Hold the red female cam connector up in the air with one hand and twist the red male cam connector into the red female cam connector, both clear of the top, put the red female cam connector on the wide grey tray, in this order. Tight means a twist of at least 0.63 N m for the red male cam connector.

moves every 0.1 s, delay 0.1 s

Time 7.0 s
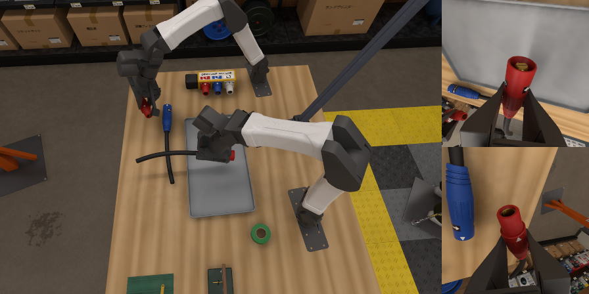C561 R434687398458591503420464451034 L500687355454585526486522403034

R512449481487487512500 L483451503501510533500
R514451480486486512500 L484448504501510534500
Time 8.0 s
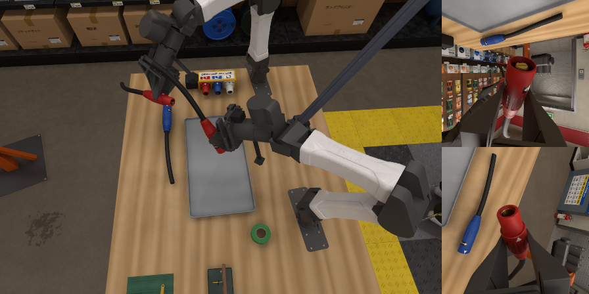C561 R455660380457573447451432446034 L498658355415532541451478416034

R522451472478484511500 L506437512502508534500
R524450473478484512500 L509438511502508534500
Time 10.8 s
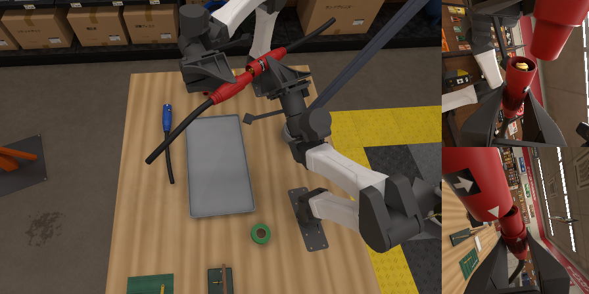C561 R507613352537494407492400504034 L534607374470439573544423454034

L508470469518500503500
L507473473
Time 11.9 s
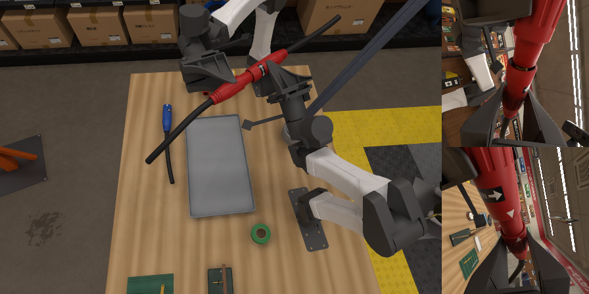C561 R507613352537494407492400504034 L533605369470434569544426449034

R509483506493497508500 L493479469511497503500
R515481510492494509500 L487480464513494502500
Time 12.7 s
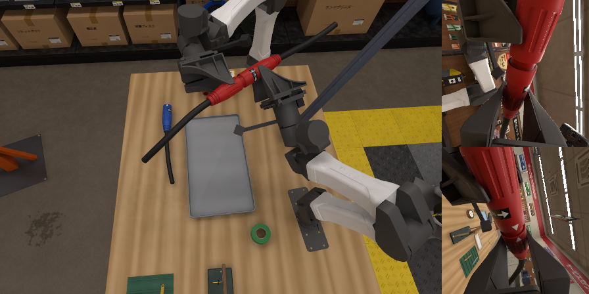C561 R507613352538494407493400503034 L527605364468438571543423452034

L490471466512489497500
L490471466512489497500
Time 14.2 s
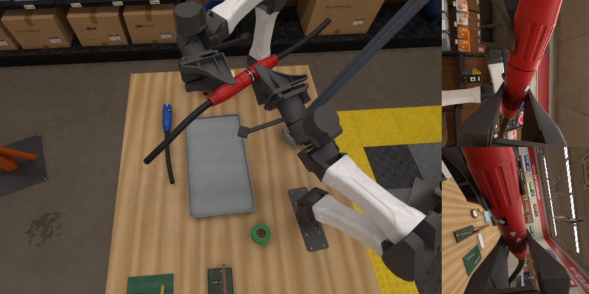C561 R507613352537500407496400498034 L526605366459460582528409470034

R518490507500494513500 L498472486499495493500
R514490504500496513500 L501471491499497494500
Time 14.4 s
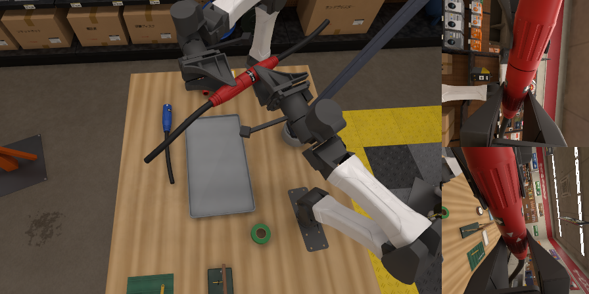C561 R508615352537508408501400492034 L526607368456475586518404481034

R510492502500497513500 L503471495499499495500
R509493501501497513500 L501472496499498494500
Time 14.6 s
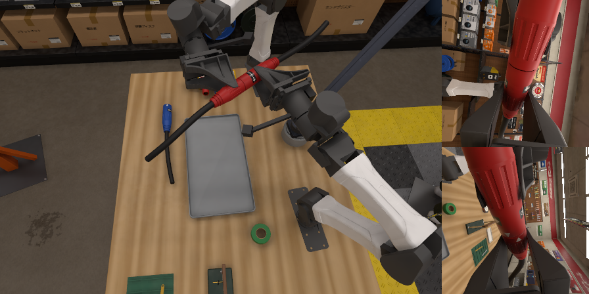C561 R508616353537513408505401488034 L527608368456483588512402487034

R509493500501497513500 L500472497498498494500
R509493499501497513500 L499472499498498494500
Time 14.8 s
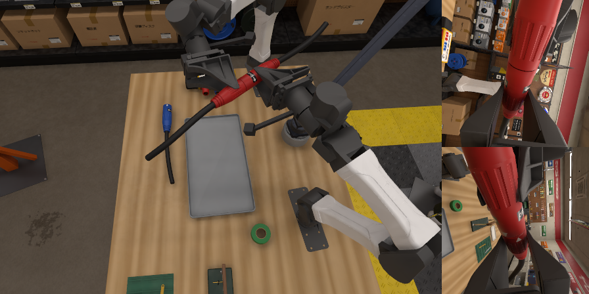C561 R509618353536520409509402482034 L527610370456495589504400497034

R508492499501497512500 L499473501498498495500
R509492499501497512500 L498473503498499495500
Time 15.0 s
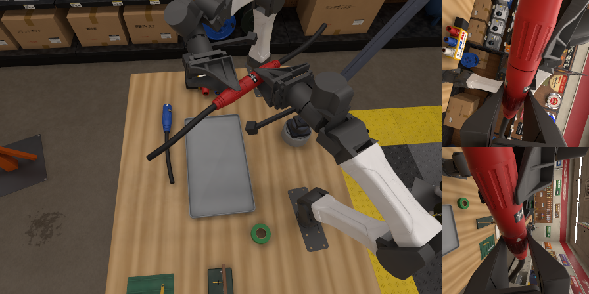C561 R510619353535528411515404476034 L527612370456512589493401510034

R508493499501498512500 L498474505498499495500
R508493498501498511500 L498475507498499495500
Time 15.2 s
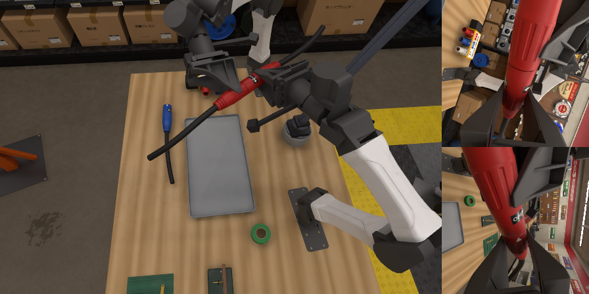C561 R510620354535533412519406472034 L527614371457521588487402517034

R507493497501498511500 L495476507498499495500
R505494497501499511500 L495480507498499495500
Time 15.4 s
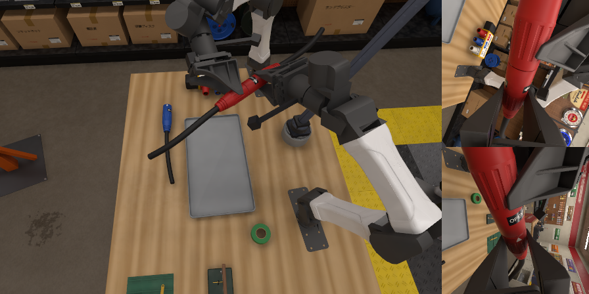C561 R511622354533539414524409467034 L528616372459534585479406527034

R503495497501499511500 L496485508498499496500
R502496497501499511500 L497489507498499495500
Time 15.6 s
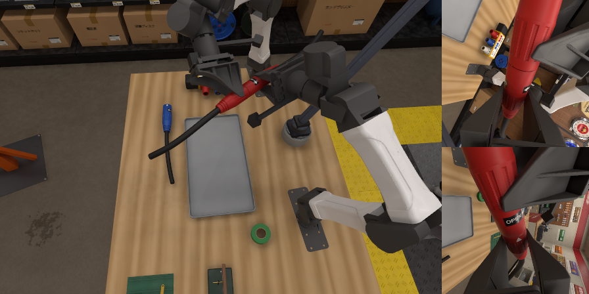C561 R512624354531545416528412462034 L528618372463545581472411536034

R500497497501500511500 L498494507496499494500
R499498498502501511500 L499496506495499494500
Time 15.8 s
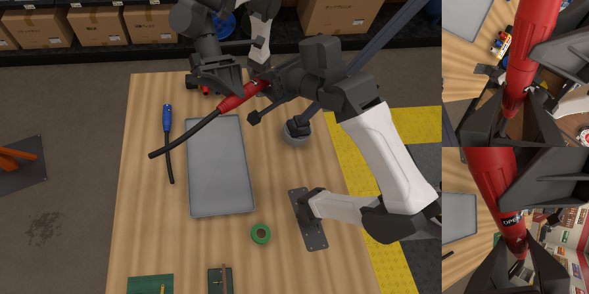C561 R512625354529550419532415459034 L528620372466553578467416542034

R498499499502501510500 L498498505495499494500
R498500498502501509500 L498498505495498495500
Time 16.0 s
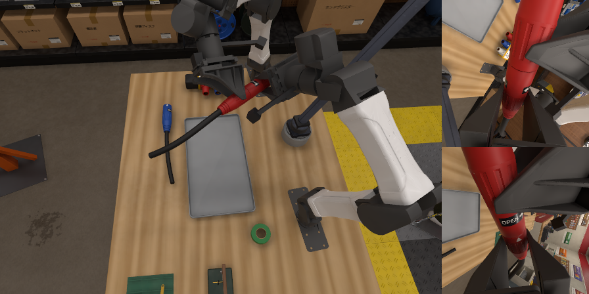C561 R512626354527554420535417456034 L529621373469560574462421548035

R498499498502501509500 L499498505496499496500
R498499498502501509500 L498498503496499496500
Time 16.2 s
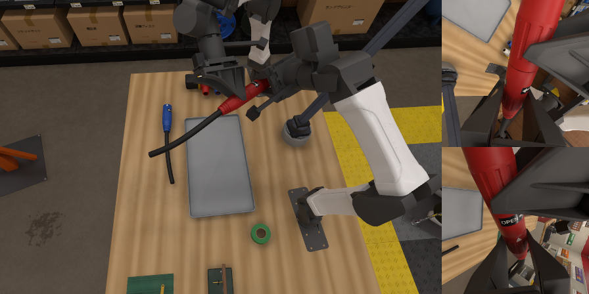C561 R513627355525558422538420453034 L529623373473567569457427553034

R497500498502501508500 L498498504496499495500
R497501498502501508500 L498500505496499495500
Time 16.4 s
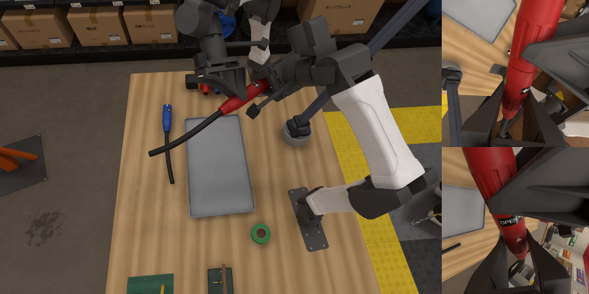C561 R513627355524560423540422451034 L529624373474569567456430555034

R497502498502501508500 L498500504496499496500
R497502498502501508500
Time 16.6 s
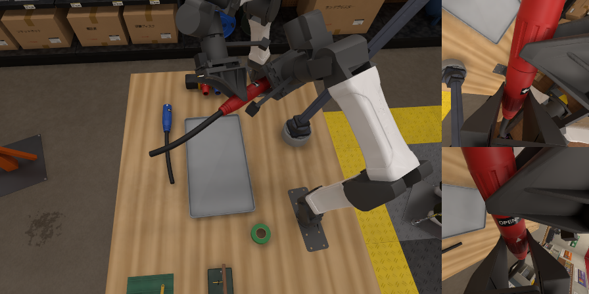C561 R513627355523561424540423450034 L529624373477573564453434558034

R497503498
L498500503500500499500
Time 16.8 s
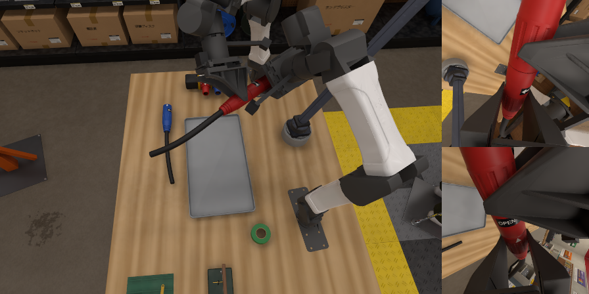C561 R513627355522562425542424450034 L529624373478575563451436559034

hold
hold
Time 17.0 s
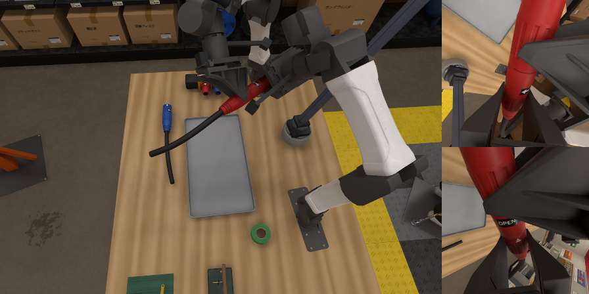C561 R513627355521562425542424450034 L529624373478575563451436560034

hold
R500497499499499504500 L498494505503499501522
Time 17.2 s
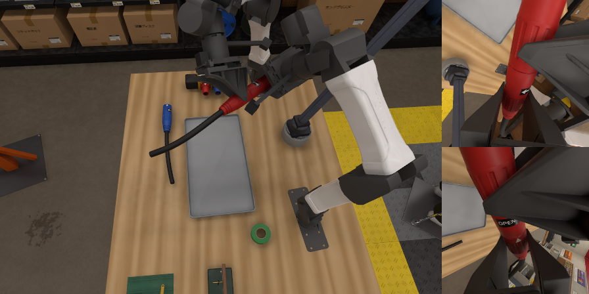C561 R513627355521562425542424450034 L529624373479575562451436560034

R503491499496499502500 L498489506505499502500
R505485499494499500500 L497491504
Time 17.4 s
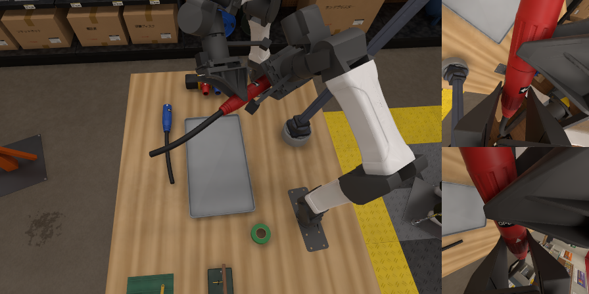C561 R513627355522563425542425449034 L529623374478574564451435558054

R507477498491498499500 L499497498502500501500
R509472498 L503496491503499502500
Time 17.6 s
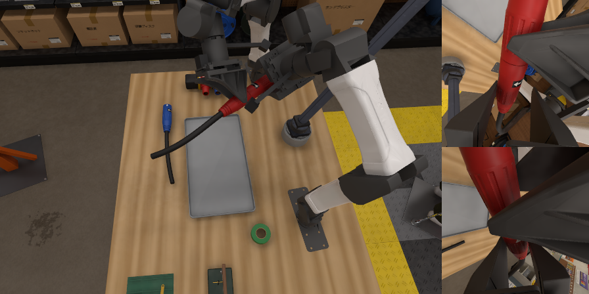C561 R513628355522563426542425449034 L528622374477573565452434557056

R510471497489497500500 L507492484505498504500
R505476498490497502500 L509486478508498505500
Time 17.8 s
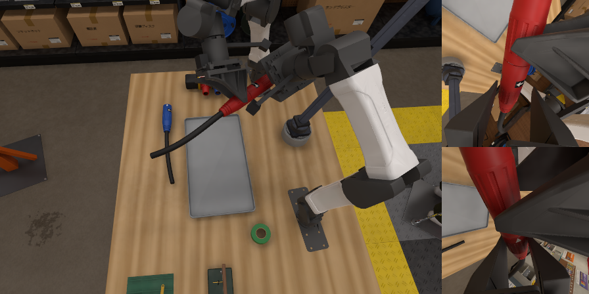C561 R513628355522563426542425449034 L529621372475571566452432555056

R501485499491496505500 L510483477509499505500
R496500498494493510500 L510485479507500504500
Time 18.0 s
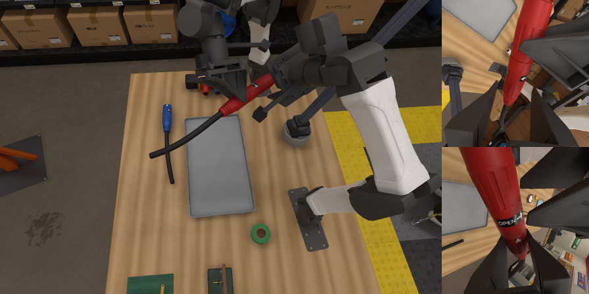C561 R512628355521564426544426449034 L531618367472566570454427551056

R490514496497491515500 L508490484504500502500
R485525491499490520500 L507495489501501501500
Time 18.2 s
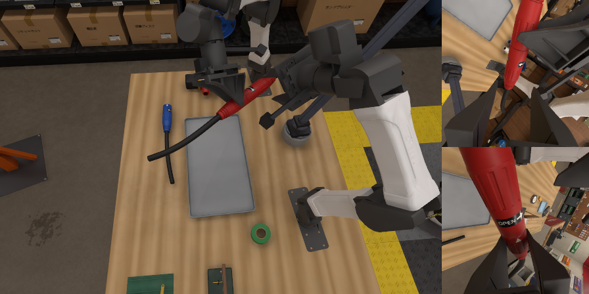C561 R510634355519567429553432450034 L534615363470562572456424547056

R483531485501490522500 L506498493
R485533480502489523500 L506498495499502500500
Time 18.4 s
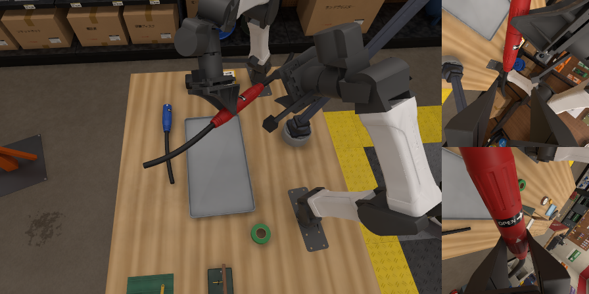C561 R506644355513574434565444449034 L535614362470562573457423548056

R487533478503489523500 L507496495
R488532479504489524500 L507495495
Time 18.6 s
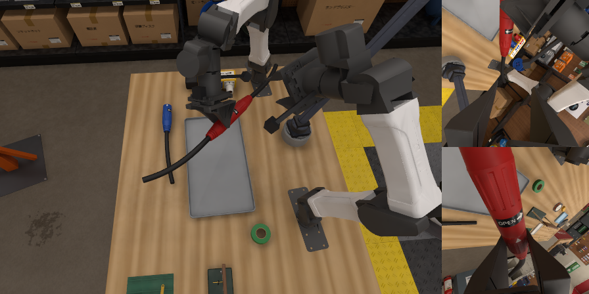C561 R502655352506581442577459451034 L536614361471563572457424549056

R488532481505489524500 L507496496501502501500
R487531483506489524500 L505497497
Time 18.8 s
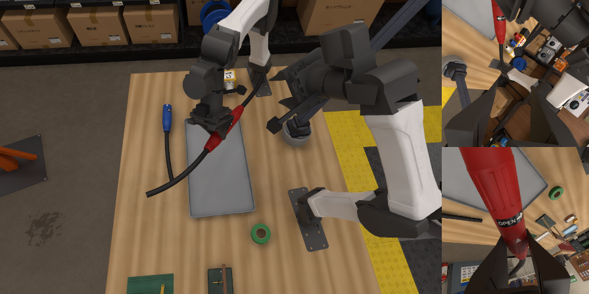C561 R499668350494587451588481456034 L537613360471562573458423549056

R486530486507490524500 L504497497
R490527492509491524500 L502498498500501500500
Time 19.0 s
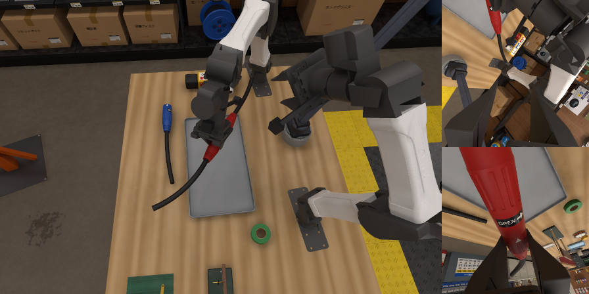C561 R497676349487590457591494460034 L538613360471562573459423549056

R495525499510493523500
R501523504509495519500
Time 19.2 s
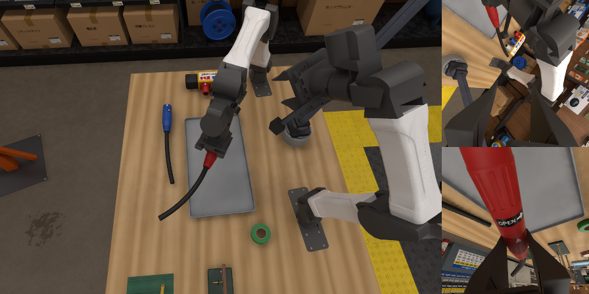C561 R496685349476591466593512466034 L538612359472562573459423549056

R502521505507497515500
R499516501503499510500
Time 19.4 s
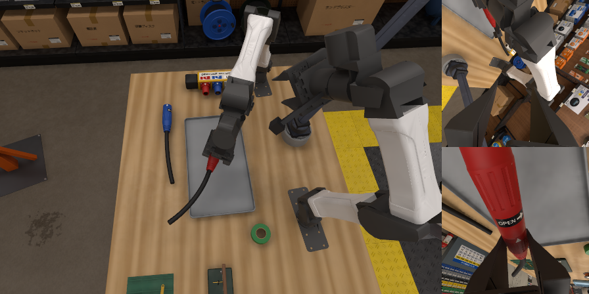C561 R497693351469591474593523471034 L538612359472562574459423549056

R496512496500499507500
R495508494498499505500
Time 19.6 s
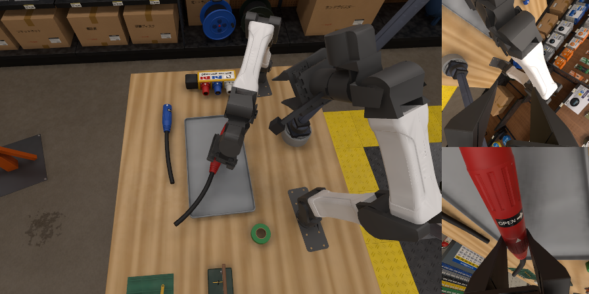C561 R498699353467592477592527473034 L538612359472562574459423549056

R494506495498500504500
R495502496498500503500
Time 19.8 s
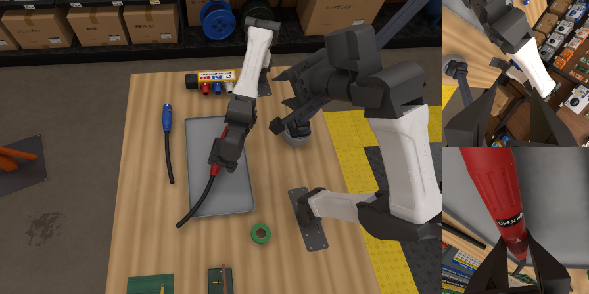C561 R499704353467592478592527473034 L538612359472562574459423549056

R495498497498500503500
R497497497498500502500
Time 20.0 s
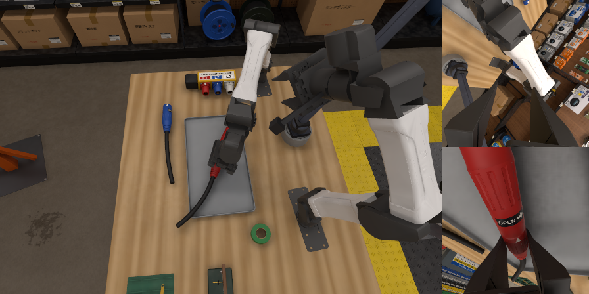C561 R499706353467592479592527473034 L538612359472562574459423549056

R498498497499500502500
R498498497
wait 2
R498499497499500502514
hold
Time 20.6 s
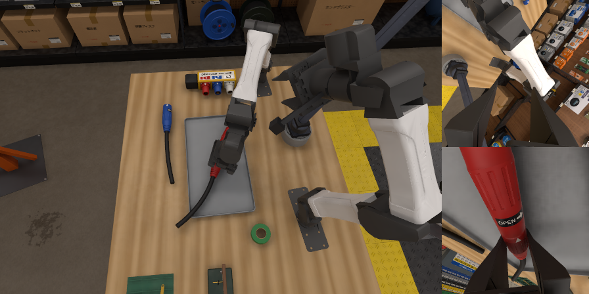C561 R499706353467592479592527473034 L538612359472562574459423549056

hold
hold
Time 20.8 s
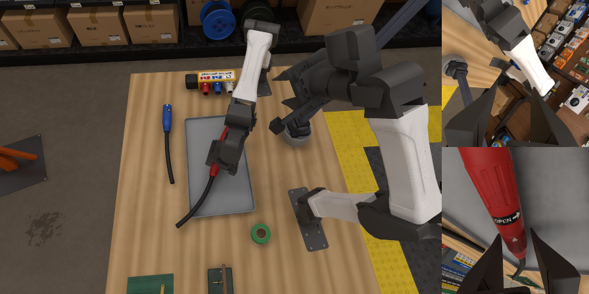C561 R499706352466592478592528473048 L538612359472562574459423549056

R499497499
R501493501500500500500
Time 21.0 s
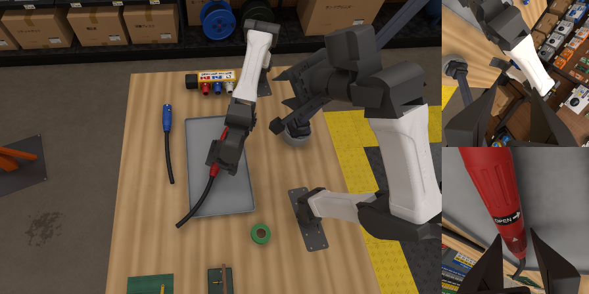C561 R498706352466592478592528473048 L538612359472562574459423549056

R503484503
R505472503
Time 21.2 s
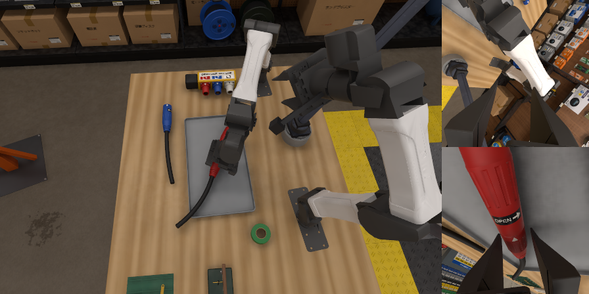C561 R499705353466592479592527473048 L538612359472562574459423549056

R507462505499500500519
R508456510
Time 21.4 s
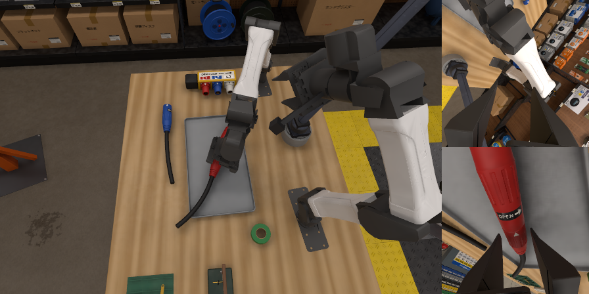C561 R500701354467592479592527473048 L538612359472562574459423549056

R509456516
R511456521
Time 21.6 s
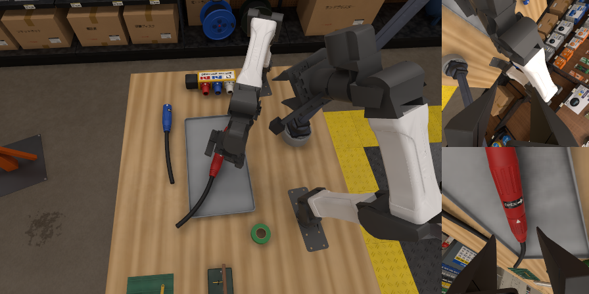C561 R501693355467592479592527473067 L538612359472562574459423549056

R510462520
R508471516
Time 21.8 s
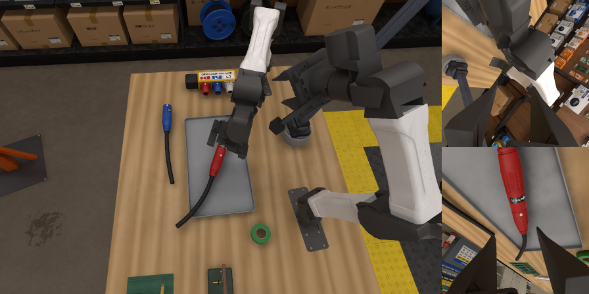C561 R503685359467592479592527473067 L538612359472562574459423549056

R504482510
R502491505
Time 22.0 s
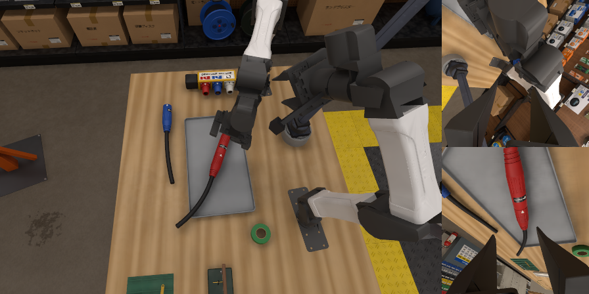C561 R505678363467592479592527473067 L538612359472562574459423549056

hold
hold
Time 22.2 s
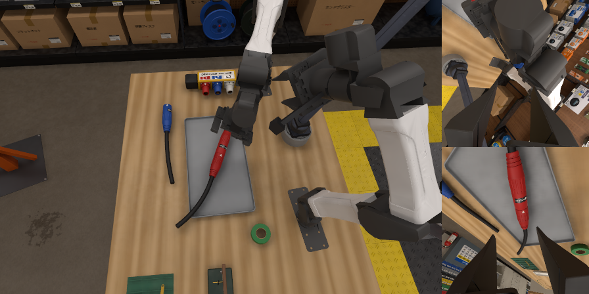C561 R505678364467592479592527473067 L538612359472562574459423549056

hold
hold
